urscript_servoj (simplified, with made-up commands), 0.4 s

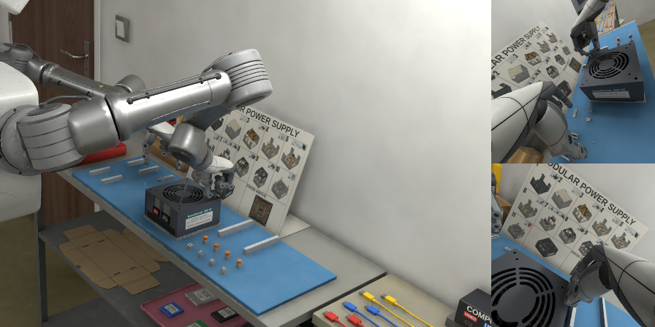R joints 101 40 -112 104 -137 54 -67, 646 -71 109, 14 6 -99, 99 -1 14, 0, tips 18 43 121, 19 60 125, 7 48 69, -11 46 62. L joints 58 60 -68 113 65 -46 18, 638 167 108, 0 0 -100, -63 78 0, 54, tips 11 -3 134, 16 -99 135, 7 -47 80, -11 -44 71. Torso joints 781. Base. Camera -435 -1270 922, 64 65 -41, 74 -67 9
right: servoj([1.7563, 0.6944, -1.9546, 1.8069, -2.3875, 0.9463, -1.1671])
right: rq_move(255)
right: set_thumb([0.018, 0.043, 0.121])
right: set_index([0.019, 0.060, 0.125])
right: set_middle([0.007, 0.048, 0.069])
right: set_ring([-0.011, 0.046, 0.062])
left: servoj([1.0039, 1.0555, -1.1837, 1.9697, 1.1362, -0.8069, 0.3055])
left: rq_move(122)
left: set_thumb([0.011, -0.003, 0.134])
left: set_index([0.016, -0.099, 0.135])
left: set_middle([0.007, -0.047, 0.080])
left: set_ring([-0.011, -0.044, 0.071])
set_torso([0.781])
set_base([0.000, 0.000, 0.0000])

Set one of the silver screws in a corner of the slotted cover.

right: servoj([1.7661, 0.7016, -1.9535, 1.8142, -2.3753, 0.9467, -1.1742])
right: rq_move(254)
right: set_thumb([0.017, 0.051, 0.119])
right: set_index([0.021, 0.050, 0.120])
right: set_middle([0.007, 0.049, 0.067])
right: set_ring([-0.011, 0.046, 0.061])
left: servoj([1.0039, 1.0559, -1.1835, 1.9706, 1.1358, -0.8072, 0.3062])
left: rq_move(123)
left: set_thumb([0.011, -0.003, 0.133])
set_base([0.000, 0.000, 0.0005])
